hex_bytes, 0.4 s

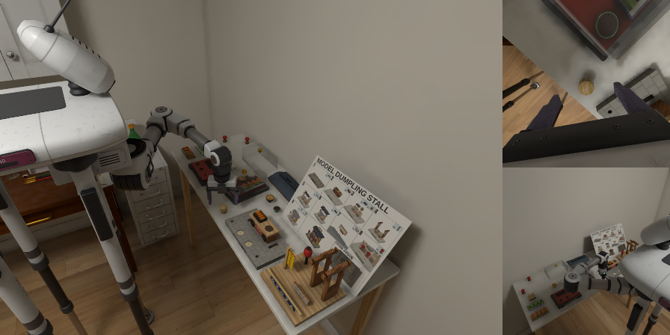R -107 804 929, 0 100 0, 100 0 0, 98. Base. Camera 862, 1 56 83, 100 -1 0

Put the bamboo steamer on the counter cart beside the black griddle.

7F47FF9708008008001BC800800800
